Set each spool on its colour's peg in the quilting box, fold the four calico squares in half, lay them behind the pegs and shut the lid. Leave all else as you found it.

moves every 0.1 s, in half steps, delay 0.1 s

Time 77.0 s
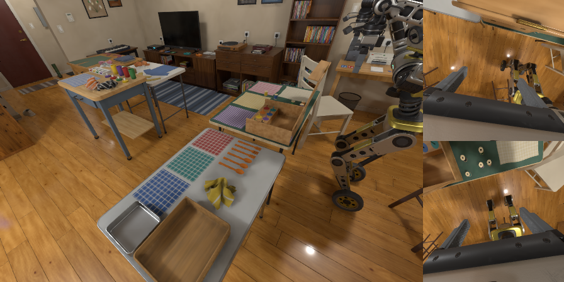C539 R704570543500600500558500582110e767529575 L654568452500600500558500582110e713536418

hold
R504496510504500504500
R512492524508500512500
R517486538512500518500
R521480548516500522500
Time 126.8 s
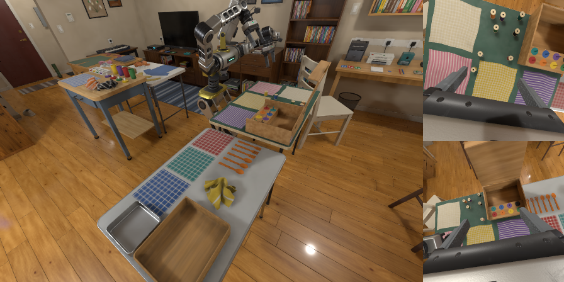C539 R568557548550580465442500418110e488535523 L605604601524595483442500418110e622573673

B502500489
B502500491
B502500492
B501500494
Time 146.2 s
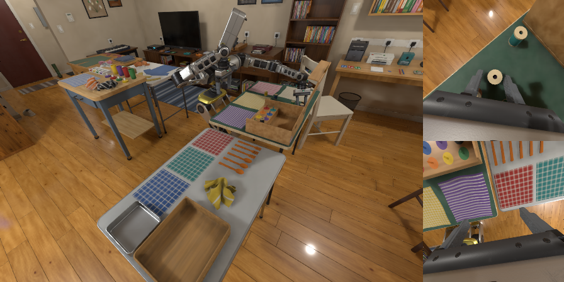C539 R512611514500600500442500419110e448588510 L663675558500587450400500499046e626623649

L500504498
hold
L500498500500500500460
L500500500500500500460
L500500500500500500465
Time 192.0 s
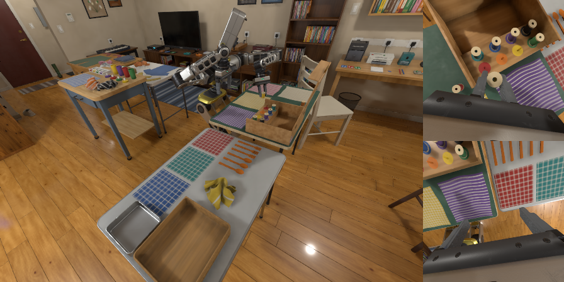C539 R512611514500600500442500419110e448589510 L583642545513587452403500474027e621596627

L469500404498484500500
L471504412498486500500
L475510424500486500500
L481524442500490500500
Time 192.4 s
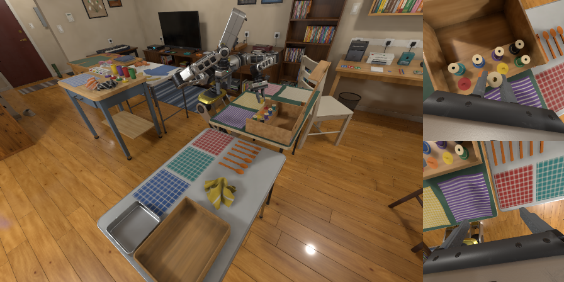C539 R512611514500600500442500419110e448589510 L576642525519587454407500462027e608596608

L487536458
L494540472
L496536482
L498522492
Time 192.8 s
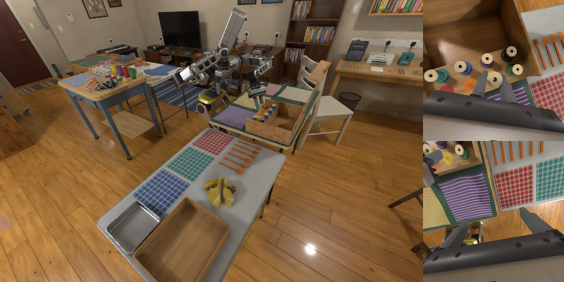C539 R512611514500600500442500419110e448589510 L573649515521587455409501458027e600600600

hold
hold
L500502500
L502506500e500496500
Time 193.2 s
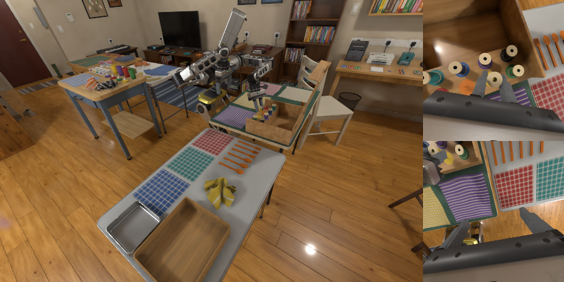C539 R512611514500600500442500419110e448589510 L572652514521587455409500458027e599602600

L502510502
L502510502
L500512502
L500512500
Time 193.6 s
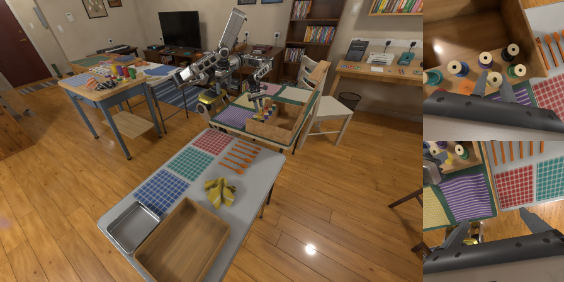C539 R512611514500600500442500419110e448589510 L572653514521587455409500458027e599602600

L500512500
L500512500
L500512500
L500512500
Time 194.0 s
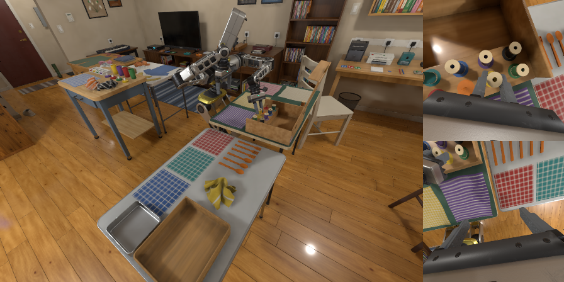C539 R512611514500600500442500419110e448589510 L573656514521587455409501458027e599603600

L500512500
L500512500
L500512500
L500512500
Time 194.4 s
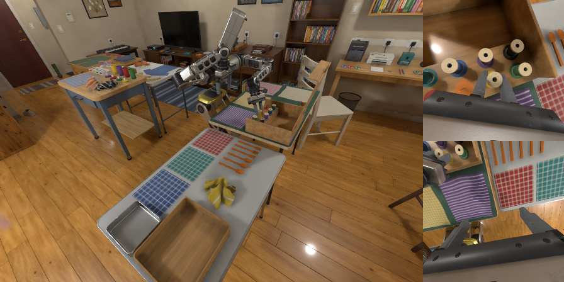C539 R512611514500600500442500419110e448589510 L573659514521587455409500458027e599604600

L500512500
L500510500
L500510500
hold
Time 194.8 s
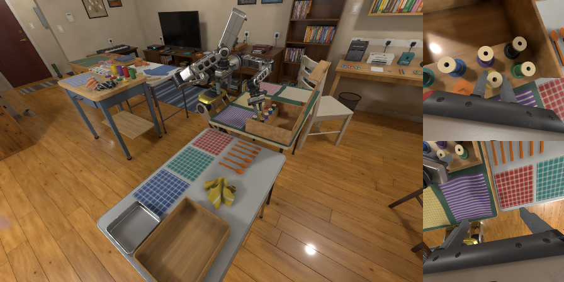C539 R512611514500600500442500419110e448589510 L573661514521587455409500458027e599606599

L500506500
hold
hold
L500500500
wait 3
L500500500500500500512
hold
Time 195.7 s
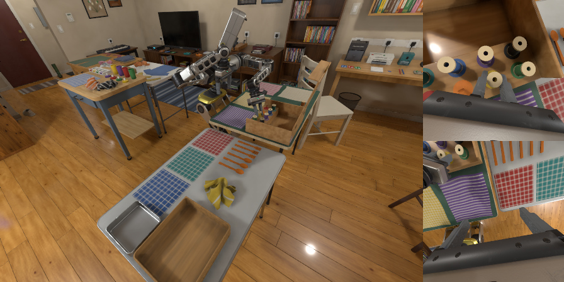C539 R512611514500600500442500419110e448589510 L573661514521587455409500458027e599606599

hold
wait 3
L500496502
L496484510
L492470518
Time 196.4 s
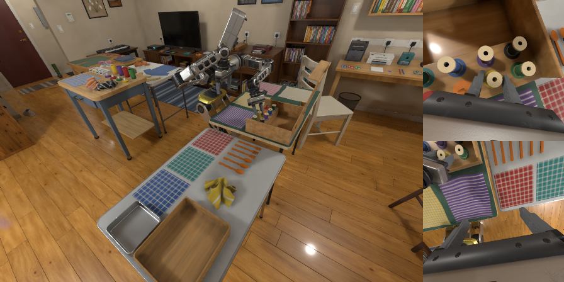C539 R512611514500600500442500419110e448589510 L573661514521587455409500458039e600606600

L492458524
L496452528
L501446534
L508450532
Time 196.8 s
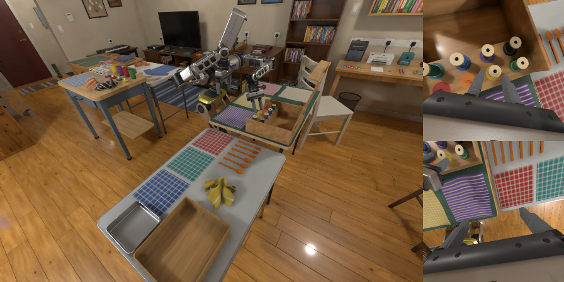C539 R512611514500600500442500419110e448589510 L571653519521586454409500458039e602601602

L506470518
L502490506
L500500500
hold
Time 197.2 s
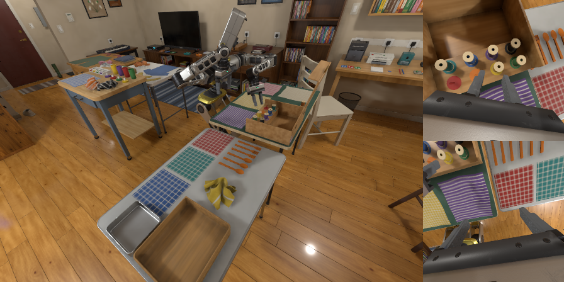C539 R512611514500600500442500419110e448589510 L572646523521586454409500458039e605598605

L508500504500500500508
L532500516e524494524
L558500531e539494543
L577498541500498500500
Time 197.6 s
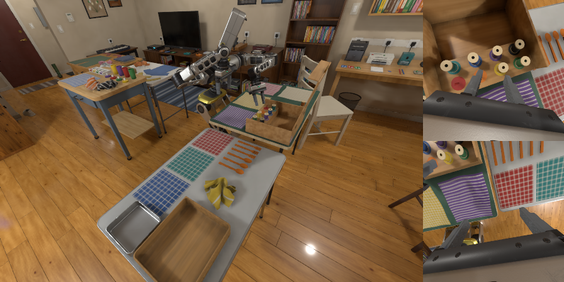C539 R512611514500600500442500419110e448589510 L576646526521586454409500458047e607598607

L587498545
L591498547500498500500
L591498549
L591498549500498500500e539500577
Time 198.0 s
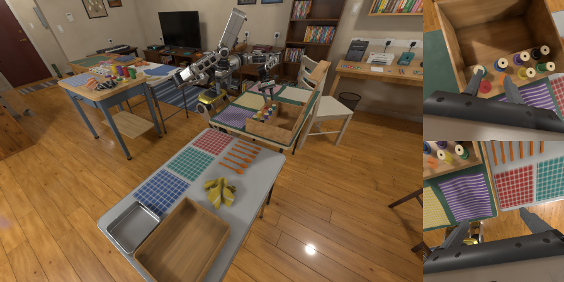C539 R512611514500600500442500419110e448589510 L595645535522586454410500457047e618598621

L591498549
L591496547500498500500
L593498547
L593500547500496500500
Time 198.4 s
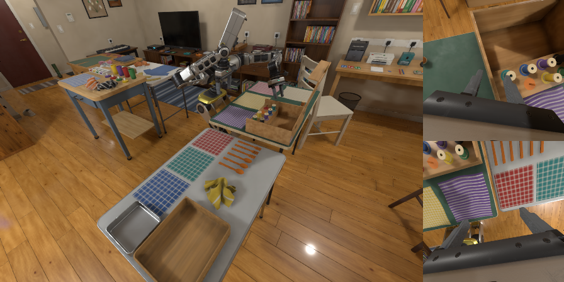C539 R512611514500600500442500419110e448589510 L614644546522586454410500456047e625599637

L591504549
L589512547e509506560
L589522547
L587532545
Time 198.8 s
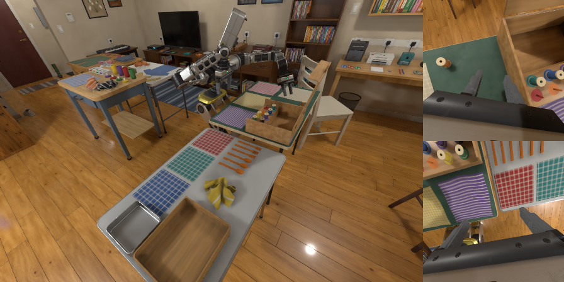C539 R512611514500600500442500419110e448589510 L634646556523586455411500455047e628601651

L583542545502498500500
L583546543
L581546543
L579546543
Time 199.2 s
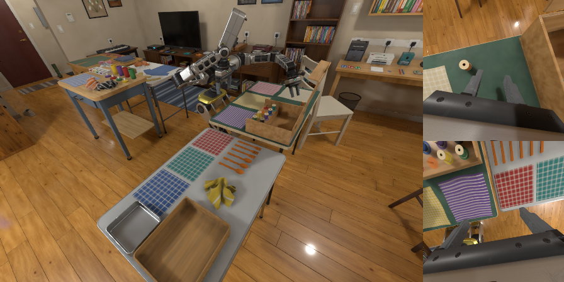C539 R512611514500600500442500419110e448589510 L652655566523587456411500454047e629606660

L575546539e498518522
L566544529500498500500e498514510
L550544513e500514492
L530548494
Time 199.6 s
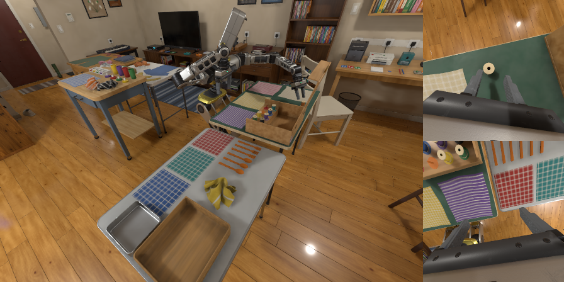C539 R512611514500600500442500419110e448589510 L667665573523587456411500454047e628611665

L518548482
L512542478
L508532482
L504516490
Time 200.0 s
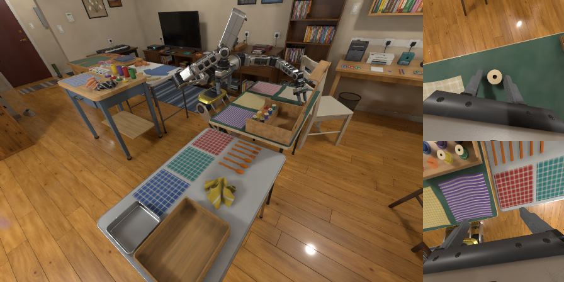C539 R512611514500600500442500419110e448589510 L671674569523587456411500454047e628615659

L502504498
hold
L500500500500500500460
L500500500500500500460
L500500500500500500468
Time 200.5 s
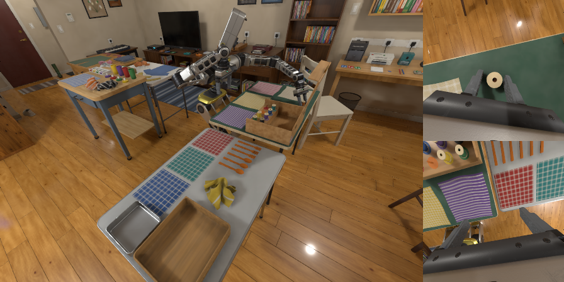C539 R512611514500600500442500419110e448589510 L671675569523587456411500454046e628616658

hold
hold
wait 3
L500482500
L498462500
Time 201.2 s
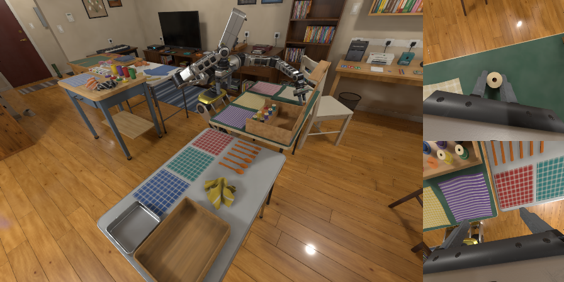C539 R512611514500600500442500419110e448589510 L671675569523587456411500454027e628616658

L496440498
L492428496
L478418490
L462418483e502460500
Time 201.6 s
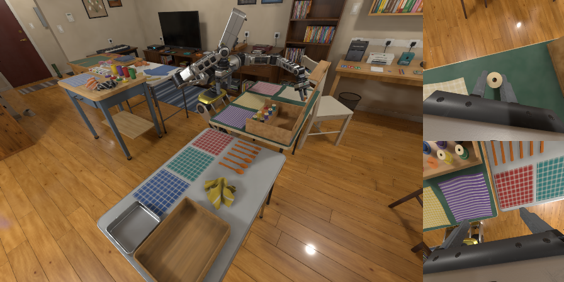C539 R512611514500600500442500419110e448589510 L670662568523587456411500454027e629612659

L450420477e500458494
L440428471e498460490
L431444467
L423460463500498500500
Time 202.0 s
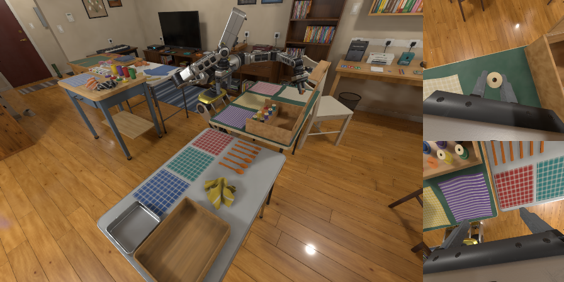C539 R512611514500600500442500419110e448589509 L659646563524586456411500453027e629603658

L417476461
L413494461500498500500
L411500459500496500500
L411500457
